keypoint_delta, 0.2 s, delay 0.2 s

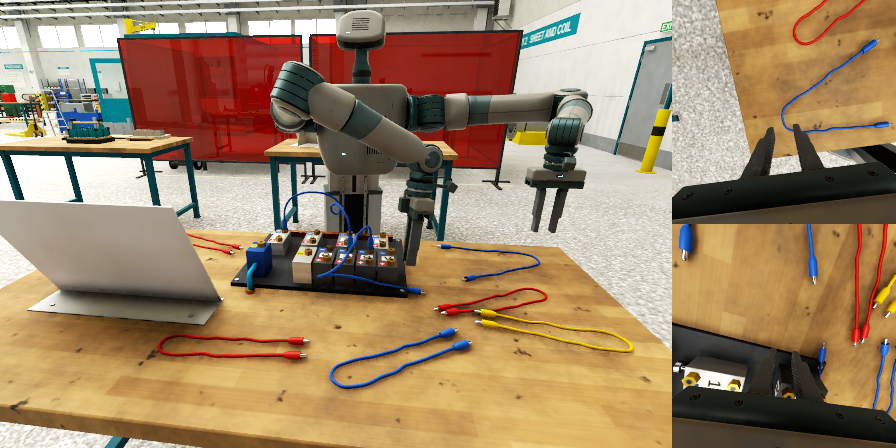R 191 416 833, -10 99 -14, 5 -14 -99, 28. L 578 363 918, 0 100 0, -99 0 13, 34. Base. Camera 1327, 0 36 93, 100 0 0

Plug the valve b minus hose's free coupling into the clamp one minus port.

R522504404464490532457501531 L500500500500500499500500499
